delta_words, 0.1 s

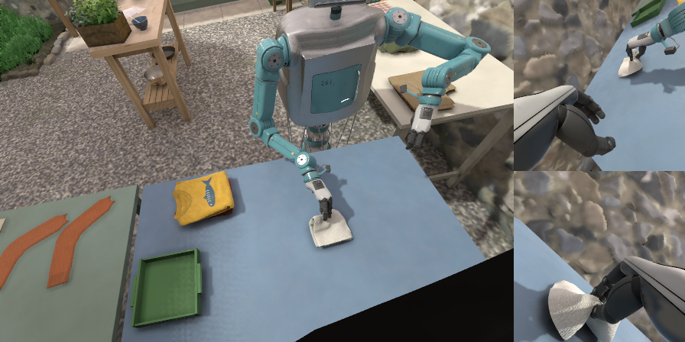R 159 875 427, 14 77 -62, 18 -64 -75, 4, tips 5 29 124, 21 45 124, 1 51 128. L 473 735 634, -1 100 -5, 35 5 94, 36, tips 15 -21 124, 21 -72 125, 4 -73 125. Base. Camera 938, -10 80 60, 99 12 0

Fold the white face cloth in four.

R left 5 down 5 away 1 ccw 1 close 4t513530490i497486494m504487492 L right 0t500500500i500500500m500499500 B500500500
